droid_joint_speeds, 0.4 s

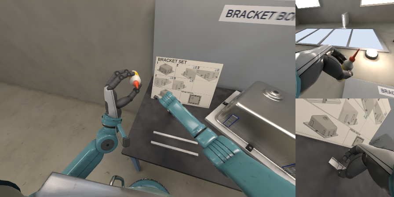R joints 47 -2 -49 63 -8 -90 85, 566 -86 811, 0 0 -100, 74 -67 0, 37, tips 15 22 124, 21 74 125, 4 73 125. L joints -4 20 -28 132 47 30 -6, 401 105 1171, 77 -59 26, -12 -52 -85, 30, tips 16 -23 124, 21 -67 125, 4 -68 126. Torso joints 334. Base. Head 10 48. Camera 137 13 1388, 66 11 -74, 17 -99 0

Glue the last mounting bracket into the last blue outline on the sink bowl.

[0.07, 0.03, -0.17, -0.11, 0.14, 0.07, 0.13, 0.61, 0.000, -0.002, -0.001, 0.000, 0.000, 0.000, 0.000, 0.000, 0.000, 0.00, 0.00, 0.00, 0.00, 0.00, 0.00, 0.00, 0.84, 0.000, 0.000, 0.000, 0.000, 0.000, 0.000, 0.000, 0.000, 0.000, 0.000, 0.000, 0.000, 0.000, 0.00, 0.00]
